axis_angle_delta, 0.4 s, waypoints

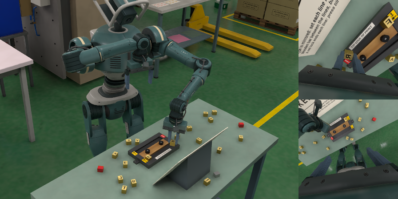R 349 -51 369, 0 0 -100, 0 -100 0, 110. L 479 86 74, -1 -1 -100, -74 -67 1, 25. Base. Camera 1587 -788 1163, -72 46 -52, 51 86 6

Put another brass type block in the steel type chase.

right position: 0.0 0.0 0.0
left position: 0.3 -10.2 -0.1; rotation: -0.02 -0.02 -1.00 22.8; gripper: 1.7
base: 0.1 0.1 0.0
